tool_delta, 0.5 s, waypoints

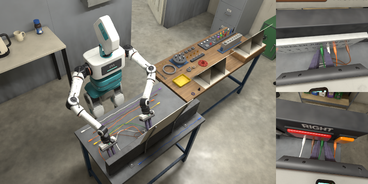R -106 1661 832, 32 87 -38, -77 0 -64, 19. L 172 1659 1085, 22 85 -47, -77 -14 -63, 19. Base. Camera 1716, 3 74 68, 100 -4 0

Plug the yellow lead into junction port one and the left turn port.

R455507422480500534500 L468422416523502467500 B500500500
